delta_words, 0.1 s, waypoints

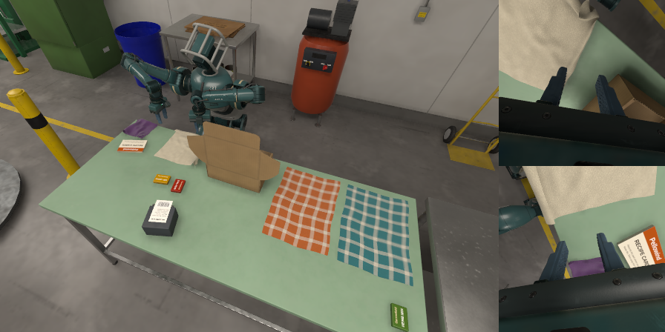R -489 893 1182, 0 100 0, -36 1 -93, 44. L -245 895 1090, 1 100 0, 100 -1 2, 44. Base. Camera 1857, 2 74 68, 100 -2 0

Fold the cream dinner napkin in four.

R left 2 up 1 near 3 tipleft 1 close 1 L up 1 near 4 ccw 5 close 1 B500501500
